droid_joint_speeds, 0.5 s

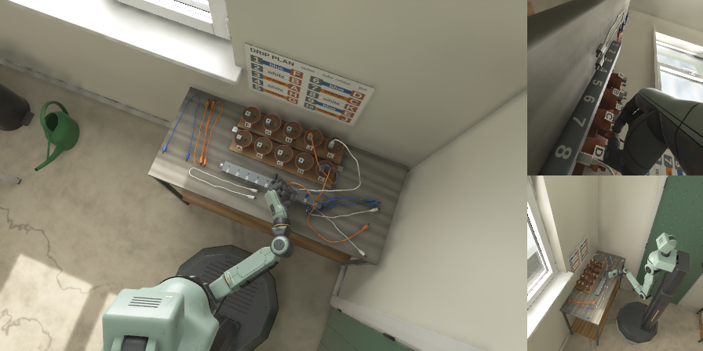R joints 35 -10 114 70 -62 -140, 570 -106 83, 92 -23 -33, 29 95 13, 0, tips 24 41 129, 25 66 131, 8 54 76, -14 51 68. Torso joints 566. Base. Camera 231 -148 1519, 22 10 -97, 38 -92 0

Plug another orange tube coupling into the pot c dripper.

[-0.03, -0.03, 0.11, -0.04, 0.01, 0.05, 1.00, 0.000, -0.004, 0.002, 0.000, 0.004, 0.002, 0.000, 0.000, 0.002, 0.000, 0.000, 0.000, 0.000, 0.000, 0.000, 0.000]
